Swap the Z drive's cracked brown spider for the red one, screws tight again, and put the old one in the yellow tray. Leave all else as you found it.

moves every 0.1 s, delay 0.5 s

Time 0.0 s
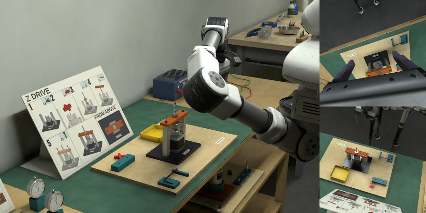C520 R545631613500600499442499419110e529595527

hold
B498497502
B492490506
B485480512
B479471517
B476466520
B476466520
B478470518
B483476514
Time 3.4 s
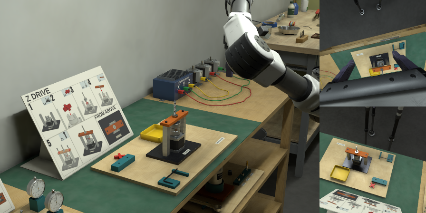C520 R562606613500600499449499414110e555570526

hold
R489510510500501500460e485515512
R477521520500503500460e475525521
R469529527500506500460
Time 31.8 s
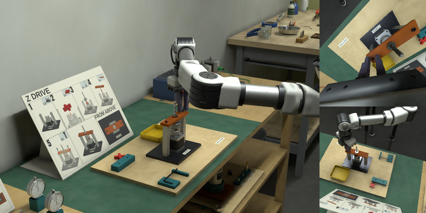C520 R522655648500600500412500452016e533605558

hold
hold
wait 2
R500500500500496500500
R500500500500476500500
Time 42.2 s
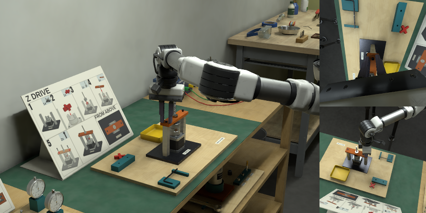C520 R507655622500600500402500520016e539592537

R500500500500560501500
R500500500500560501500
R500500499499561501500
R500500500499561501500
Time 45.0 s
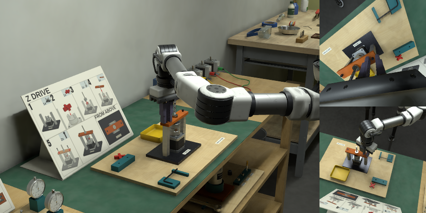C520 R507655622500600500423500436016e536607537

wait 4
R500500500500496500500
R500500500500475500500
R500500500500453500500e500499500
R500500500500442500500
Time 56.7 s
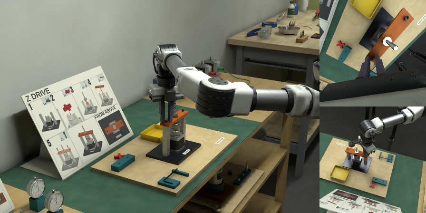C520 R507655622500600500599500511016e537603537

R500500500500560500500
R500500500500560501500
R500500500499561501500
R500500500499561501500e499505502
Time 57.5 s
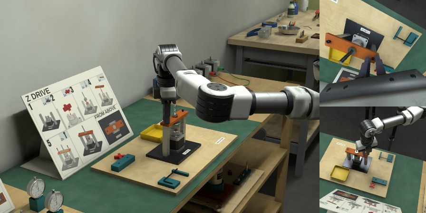C520 R507655622500600500489500401016e537606537

hold
hold
R500500500500500500484
hold
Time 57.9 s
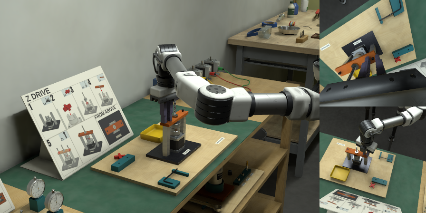C520 R507655622500600500424500435016e536608537

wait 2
R500500500
hold
R500500500500487500500
R500500500500463500500
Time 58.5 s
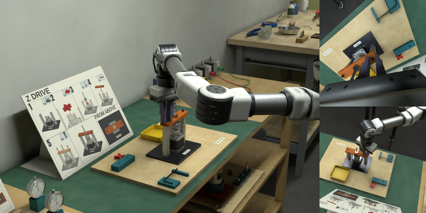C520 R507655622500600500423500436010e536608537

R500500500500446500500
R500500500500440500500e500500500
R500500500501439500500
R500500500501439499500
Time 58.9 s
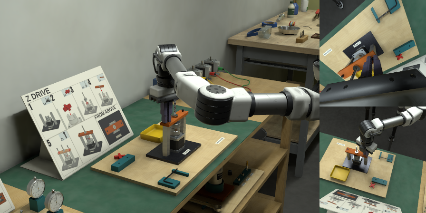C520 R507655622500600500428500431007e536608537

R500500500501439499500
R500500500500439499500
R500500500500440499500
R500500500500440500500
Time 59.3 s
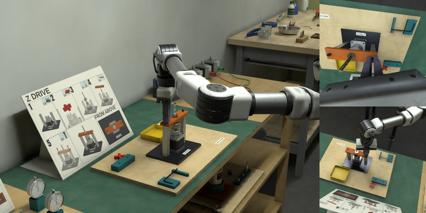C520 R507655622500600500503500400007e536607537

R500500500500439500500
R500500500500439499500
R500500500501439499500
R500500500500439500500e501498498
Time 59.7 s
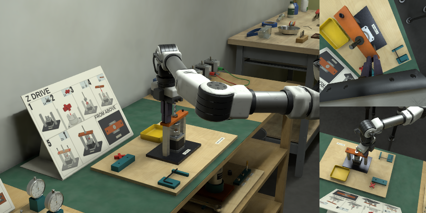C520 R507655622500600500580500440007e537605537

R500500500500440500500
R500500500500440499500
R500500500500439499500
R501500500500439500500
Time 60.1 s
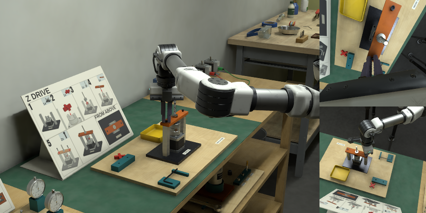C520 R507655622500600500597500525007e537602537

R501500500500439500500
R501500500501439499500
R501500500501440499500
R501500500500440499500
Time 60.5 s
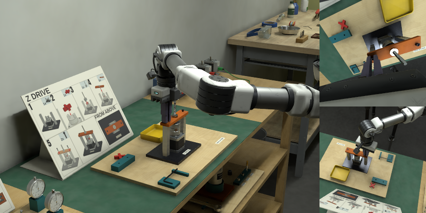C520 R507655622500600500530500595007e537600537

R501500500500439499500e501493501
R501500500500439499500
R501500500500453499510
R501500500500477500509
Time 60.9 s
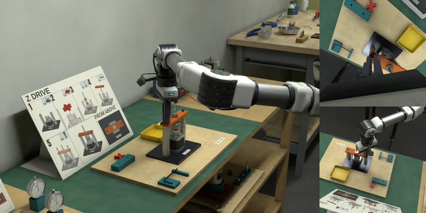C520 R507655622500600500445500583007e538596537

R500500500500494500500
hold
R500500500500514500500
R500500500500537500500
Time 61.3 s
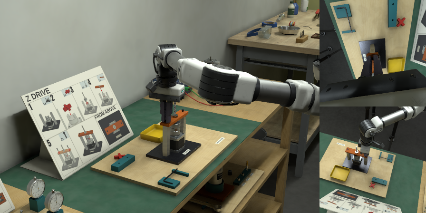C520 R507655622500600500403500523007e539593537

R500500500500554500500
R500500500499560500500
R500500500499561501500
R500500500500561501500e498512499
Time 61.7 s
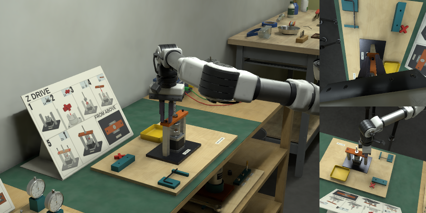C520 R507655622500600500406500535016e539593537

R500500500500561500500
R500500500500561500500
R500500501500561501500
R500500500500560501500
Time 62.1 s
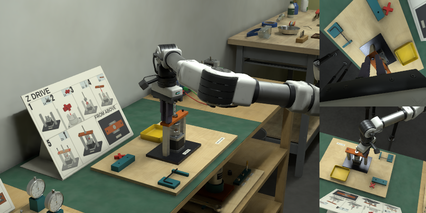C520 R507655622500600499457501590016e538596537

R500500500500560500500
R500500500500561500500
R500500500500561501500
R500500500500561501500
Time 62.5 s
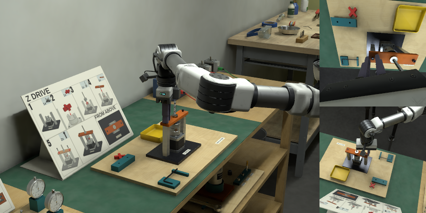C520 R507655622500600500554500584016e537600537

R500500500499560501500
R500500500499560501500
R500500500500561500500e499507501
R500500500500561500500
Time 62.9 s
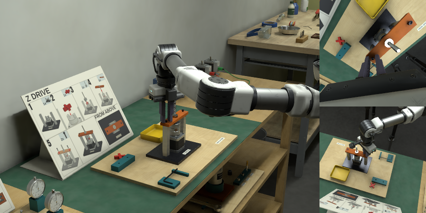C520 R507655622500600500598500522016e537602537

R500500500500561500500
R500500500499561501500
R500500500499560501500
R500500500500560501500
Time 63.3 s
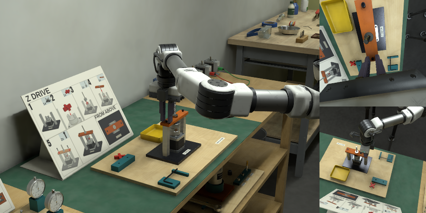C520 R507655622500600500571500429016e537605537

R500500500500561500500
R500500500500561500500
R500500500500547500500
R500500500500523501500
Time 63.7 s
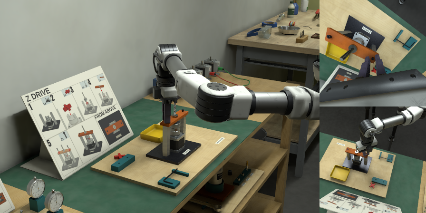C520 R507655622500600500500500400016e537606537

hold
R500500500500501500500
hold
hold
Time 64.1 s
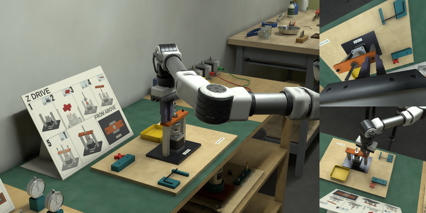C520 R507655622501600500427500432016e536607537

R500500500500500500484
hold
hold
hold
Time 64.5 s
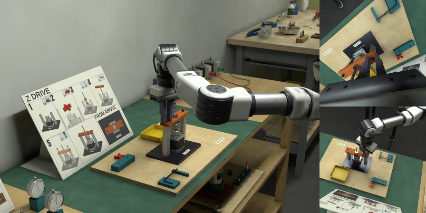C520 R507655622500600500423500437016e536607537

hold
hold
R500500500500487500500e499503502
R500500500500465500500
R500500500500450500500
